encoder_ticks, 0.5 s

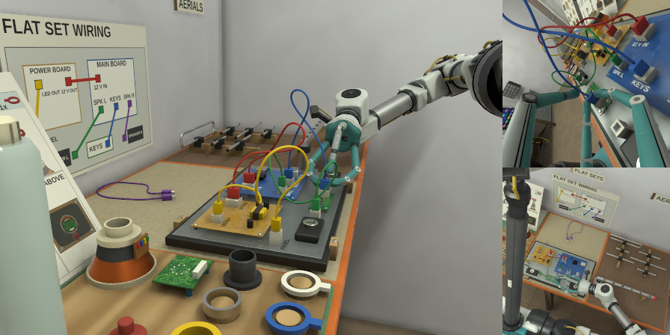R joints 85 87 -93 134 -30 37 -101, 418 -60 806, 2 94 -34, 8 -34 -94, 20, tips 0 -21 199, 18 12 201, -6 5 201. Torso joints 116. Base. Camera 315 671 1042, 32 -90 -29, -94 -34 1
3015,3043,986,3567,1710,2464,903,20,0,-21,199,18,12,201,-6,5,201,116,0,0,2048

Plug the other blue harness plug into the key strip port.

3016,3043,987,3568,1709,2464,906,39,0,-21,199,31,19,200,-17,12,201,116,0,0,2048
